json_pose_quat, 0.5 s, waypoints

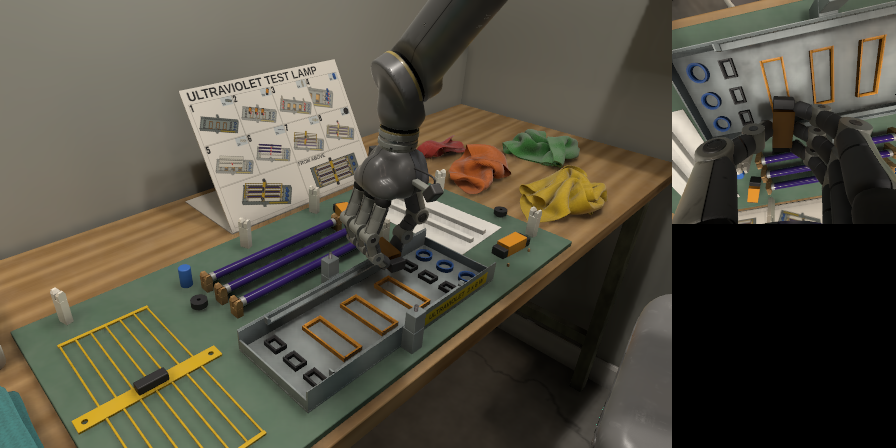R 540 -163 96, 4 4 -100, 41 91 5, 22, tips 0 -25 175, 30 20 178, 0 20 178, -30 20 178. Base. Camera 170 484 565, 51 -70 -50, -81 -59 1
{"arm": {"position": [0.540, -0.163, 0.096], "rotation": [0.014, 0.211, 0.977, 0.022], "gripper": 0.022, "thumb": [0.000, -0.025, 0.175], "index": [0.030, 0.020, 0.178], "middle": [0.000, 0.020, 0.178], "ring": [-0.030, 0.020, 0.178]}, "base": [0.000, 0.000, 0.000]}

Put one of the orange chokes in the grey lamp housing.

{"arm": {"position": [0.496, -0.155, 0.062], "rotation": [0.004, 0.095, 0.995, 0.025], "gripper": 0.007, "thumb": [0.000, 0.005, 0.162], "index": [0.030, 0.004, 0.172], "middle": [0.000, 0.004, 0.172], "ring": [-0.030, 0.005, 0.172]}}
